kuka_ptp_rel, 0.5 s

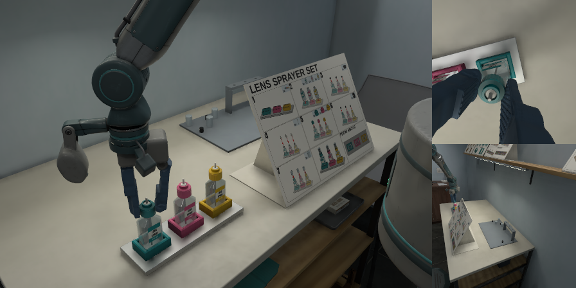R joints -45 56 87 0 37 78, 470 439 114, 0 0 -100, 54 84 0, 28. Torso joints 321. Base. Camera 2 714 532, 61 -63 -48, -72 -70 -1

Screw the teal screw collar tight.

PTP_REL {A1 0.91, A2 -0.21, A3 0.62, A4 -0.40, A5 -0.24, A6 50.82}
GRIP(19.0)
